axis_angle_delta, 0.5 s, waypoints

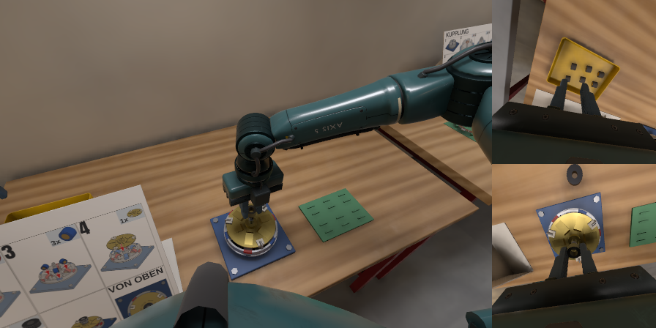R 397 -63 123, 0 1 -100, 26 -97 -1, 23. L 478 492 167, 2 0 -100, 44 -90 0, 26. Base. Head -8 45. Camera 110 -11 564, 70 -10 -71, -14 -99 0

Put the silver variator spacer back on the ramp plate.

right position: 0.0 -0.2 -1.4; rotation: 0.96 0.28 0.01 3.2; gripper: 0.0
left position: 0.0 -0.1 -0.1; rotation: 0.63 0.56 -0.54 0.7
base: 0.0 0.0 0.0
